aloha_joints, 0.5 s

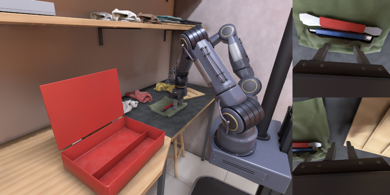R joints 0 32 -2 96 -22 59 16, 465 -239 56, -9 1 -100, -6 -100 0, 28. L joints -30 50 12 94 -31 54 57, 412 -68 31, 0 0 -100, -6 -100 0, 70. Torso joints 441. Base. Camera 57 845 471, 51 -77 -38, -83 -56 2
[-0.519, 0.881, 0.206, 1.637, -0.546, 0.935, 1.004, 0.64, -0.006, 0.554, -0.029, 1.683, -0.389, 1.028, 0.280, 0.25, 0.441, 0.000, 0.000, 0.000]

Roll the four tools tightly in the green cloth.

[-0.539, 0.857, 0.204, 1.698, -0.544, 0.908, 1.037, 0.64, -0.006, 0.554, -0.029, 1.683, -0.389, 1.028, 0.280, 0.25, 0.441, 0.000, 0.000, 0.000]
